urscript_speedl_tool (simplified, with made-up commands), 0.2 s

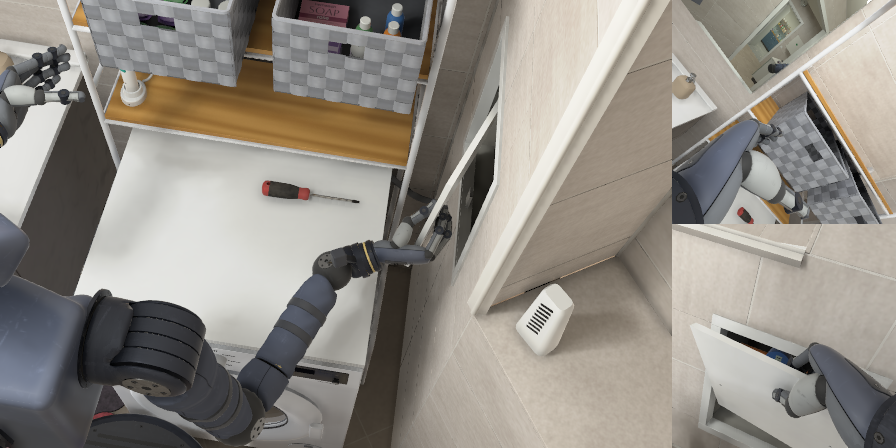R 248 1169 688, 53 -41 75, 82 0 -58, 3, tips 17 36 124, 21 54 126, 4 53 125, -13 52 121, -27 51 109. L -357 932 771, 91 4 42, 42 -20 -89, 96, tips 15 12 123, 21 -106 124, 4 -106 125, -13 -107 122, -28 -104 102. Camera 1442, 5 87 49, 100 -6 0

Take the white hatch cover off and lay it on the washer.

right: speedl(in_tool([0.061, 0.000, -0.128, 0.00, 0.00, 0.00]), a=5)
right: rq_move(255)
right: set_thumb([0.000, 0.000, 0.000])
right: set_index([0.000, 0.000, 0.000])
right: set_middle([0.000, 0.000, 0.000])
right: set_ring([0.000, 0.000, 0.000])
right: set_little([0.000, 0.000, 0.000])
left: speedl(in_tool([0.000, -0.001, -0.003, 0.00, 0.00, 0.00]), a=5)
left: rq_move(0)
left: set_thumb([0.000, 0.000, 0.000])
left: set_index([0.000, 0.000, 0.000])
left: set_middle([0.000, 0.000, 0.000])
left: set_ring([0.000, 0.000, 0.000])
left: set_little([0.000, 0.000, 0.000])
